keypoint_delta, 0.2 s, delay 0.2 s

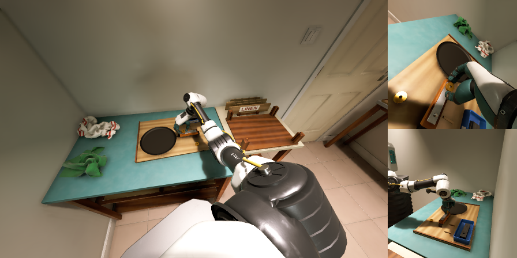R -66 620 550, 0 100 0, -95 0 -30, 30, tips 15 25 125, 24 69 126, 7 69 125, -10 40 66, -21 39 60. Base. Head -38 47. Camera 1493, 1 74 67, 100 -1 0

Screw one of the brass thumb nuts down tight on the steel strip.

R500499500489500510509500489t500502499i500498500m500498500r500500500l501500500 B500500500 E501500
